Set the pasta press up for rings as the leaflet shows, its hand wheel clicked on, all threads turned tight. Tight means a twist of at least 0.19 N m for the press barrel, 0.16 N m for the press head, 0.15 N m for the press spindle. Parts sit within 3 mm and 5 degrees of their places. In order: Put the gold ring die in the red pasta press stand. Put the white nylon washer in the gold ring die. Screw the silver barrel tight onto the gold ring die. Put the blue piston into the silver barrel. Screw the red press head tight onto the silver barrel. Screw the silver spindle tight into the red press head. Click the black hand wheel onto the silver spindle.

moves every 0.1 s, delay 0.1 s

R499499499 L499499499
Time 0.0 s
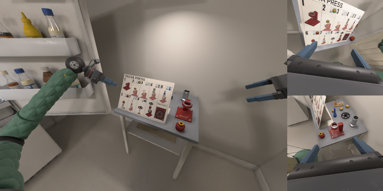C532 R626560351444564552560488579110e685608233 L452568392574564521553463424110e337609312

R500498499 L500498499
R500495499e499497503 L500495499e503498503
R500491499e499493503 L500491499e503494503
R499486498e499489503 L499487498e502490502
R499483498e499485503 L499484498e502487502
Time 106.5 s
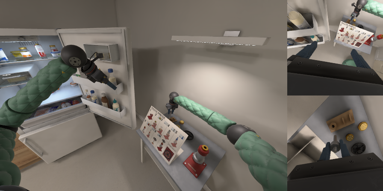C532 R573676436500600501597499523029e628609323 L451563381538580546570508429110e335590317

R510477464500481500500
R510478462500481500500
R511477461499480500500
R511477461499480500500
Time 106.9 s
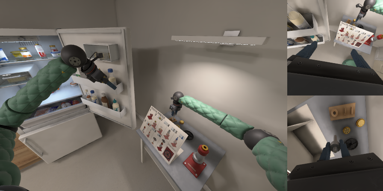C532 R577667422500600501587500549029e642607314 L451563381538580546570508429110e335590316

R511478463500481500500
R511478462500481500500
R511478462499481500500
R511478462499481500500
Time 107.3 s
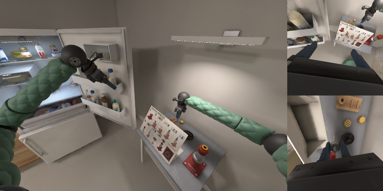C532 R581658407500600501571499571029e654602305 L451563381538580546570508429110e335590317

R511478462499480501500
R511479461500480501500
R511478462500481500500
R511478461500481500500
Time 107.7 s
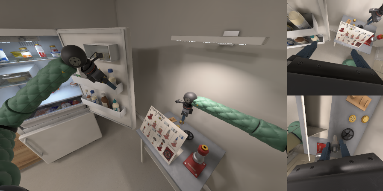C532 R585650392500600501549499587029e665597295 L450563381538580546570508429110e335590317

R511478462499480500500
R512478462499480500500
R511478462500481500500
R511478462500481500500
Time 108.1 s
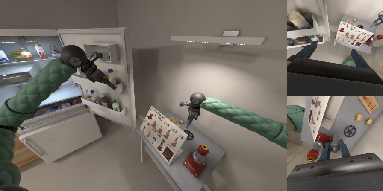C532 R589641376500600500523500597029e674591284 L450563381538580546570508429110e334590317

R511478463499481500500
R511478462499481500500
R511479462500480500500
R511481460500480500500
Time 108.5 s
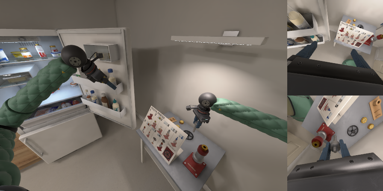C532 R593633361500600500495500600029e681586273 L450563382538580546570508429110e334590317

R511482461500481500500
R511485460499481500500
R511490460499481500500
R510499465500483500500
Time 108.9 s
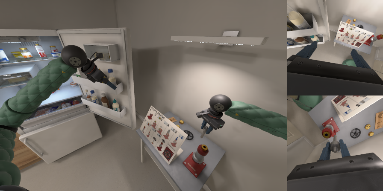C532 R597627345500600500468500595029e688580259 L450563382538580546570508429110e334590317

R508509475500486501500
R504512486500491501500
R501509494500495500500
R500504498500497499500
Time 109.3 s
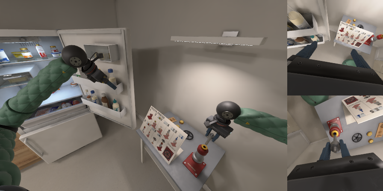C532 R600630337499600501452499587029e691578249 L450562382538580546570508429110e334591318

hold
R500499499
hold
hold
